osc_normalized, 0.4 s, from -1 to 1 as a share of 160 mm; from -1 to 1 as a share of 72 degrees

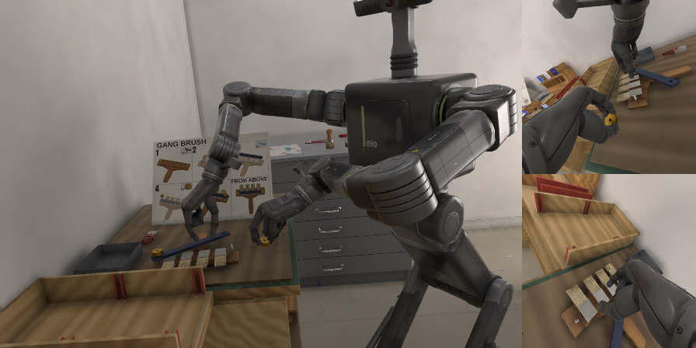R 506 -214 92, -2 12 -99, 100 -5 -3, 17, tips 15 24 124, 15 70 125, 6 42 72, -10 40 65, -21 38 58. L 393 -104 78, 28 -25 -93, -94 12 -32, 17, tips 17 -30 124, 24 -61 125, 7 -63 125, -10 -43 56, -22 -42 51. Base. Camera 822 660 473, -48 -84 -25, -85 52 -10

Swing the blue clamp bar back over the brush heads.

[-0.089, -0.079, 0.033, -0.007, 0.032, 0.216, 0.63, 0.000, 0.000, 0.000, 0.000, 0.000, 0.000, 0.000, 0.000, 0.000, 0.000, 0.000, 0.007, -0.004, 0.007, 0.010, 0.000, 0.000, 0.000, 0.000, 0.000, 0.000, 0.96, -0.008, 0.004, -0.001, 0.000, 0.000, 0.000, 0.000, 0.000, 0.000, 0.000, 0.000, 0.000, 0.000, 0.000, 0.000, 0.000, 0.000, 0.000]
